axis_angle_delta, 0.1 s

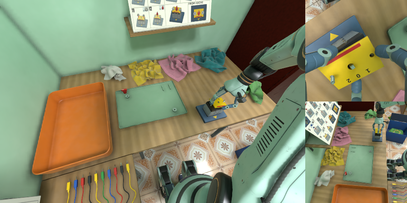R 331 -198 113, -4 34 -94, 82 54 16, 64, tips 0 -39 147, 35 20 146, -35 21 146. Base. Camera 47 197 633, 55 -10 -83, -18 -98 0

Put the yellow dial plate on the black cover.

position: 0.0 0.0 0.1; rotation: -1.00 -0.07 0.00 2.0; gripper: 4.9; thumb: 0.0 0.8 -0.2; index: -1.0 -0.6 -0.2; middle: 1.0 -0.8 -0.3
base: 0.0 0.0 0.0
